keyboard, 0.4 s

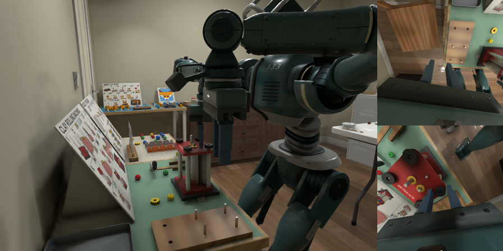R 58 211 689, 1 100 0, 99 -1 -11, 33. L 58 146 412, 0 100 0, -14 0 99, 29. Base. Camera 372, 0 22 98, 100 1 0

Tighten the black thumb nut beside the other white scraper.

R> x33
